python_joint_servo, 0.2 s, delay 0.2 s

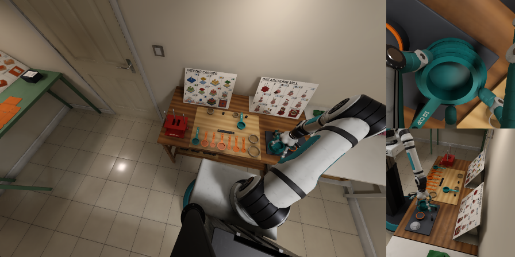R joints 32 57 94 -1 30 -107, 524 -291 75, -2 0 -100, 24 97 -1, 82, tips 0 -49 146, 109 -35 133, 29 39 147, -29 40 147, -108 -35 133. Torso joints 886. Base. Camera 4 205 964, 45 15 -88, 31 -95 0
arm.servo_j([0.557, 0.997, 1.636, -0.021, 0.518, -1.863])
arm.gripper.move(0.082)
arm.move_thumb(0.000, -0.049, 0.146)
arm.move_index(0.109, -0.035, 0.133)
arm.move_middle(0.029, 0.039, 0.147)
arm.move_ring(-0.029, 0.040, 0.147)
arm.move_little(-0.108, -0.035, 0.133)
torso.move(0.886)
base.move(0.000, 0.000, 0.000)

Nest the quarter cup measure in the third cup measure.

arm.servo_j([0.523, 0.920, 1.685, -0.020, 0.547, -1.831])
arm.move_index(0.112, -0.036, 0.129)
arm.move_middle(0.028, 0.040, 0.147)
arm.move_ring(-0.029, 0.041, 0.147)
arm.move_little(-0.112, -0.036, 0.130)
